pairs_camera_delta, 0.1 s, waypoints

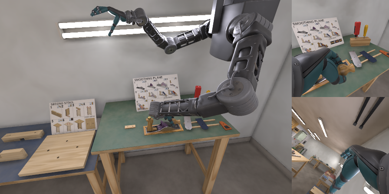R -233 -384 699, -74 67 5, -58 -61 -54, 96, tips 15 -12 123, 21 106 124, 4 106 125, -13 107 122. L 169 156 844, 52 76 40, -3 48 -88, 33, tips 15 -22 124, 24 -71 125, 6 -69 125, -10 -43 56. Base. Camera 680, -5 -88 -47

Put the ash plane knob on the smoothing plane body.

R: position x=-1 y=-1 z=-1 rotation rx=+0.2 ry=-0.6 rz=+0.3 thumb thumb_x=+0 thumb_y=+0 thumb_z=+0 index index_x=+0 index_y=+0 index_z=+0 middle middle_x=+0 middle_y=+0 middle_z=+0 ring ring_x=+0 ring_y=+0 ring_z=+0 | L: position x=-2 y=+0 z=-1 grip=-15 thumb thumb_x=+1 thumb_y=-17 thumb_z=-4 index index_x=-2 index_y=+11 index_z=-2 middle middle_x=+0 middle_y=+7 middle_z=-2 ring ring_x=+0 ring_y=+1 ring_z=+1 | base forward=-26 left=-5 turn_left=-0.1
